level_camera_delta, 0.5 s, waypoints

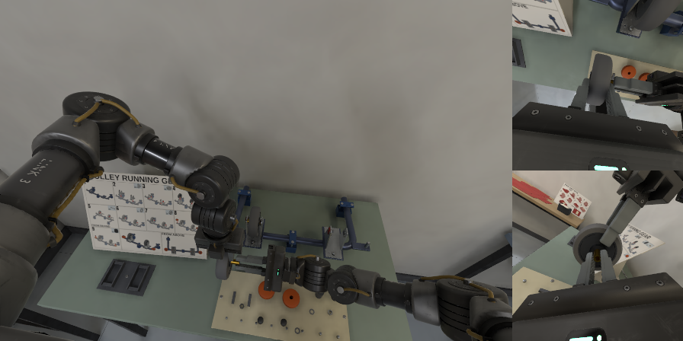R -44 653 261, -99 1 15, 10 -71 70, 13. L -86 619 268, 0 100 -1, 99 0 -16, 30. Base. Camera 816, 0 73 69, 100 0 0

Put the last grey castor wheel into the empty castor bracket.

R492500501500501500515 L500499500500500500470 B500500500
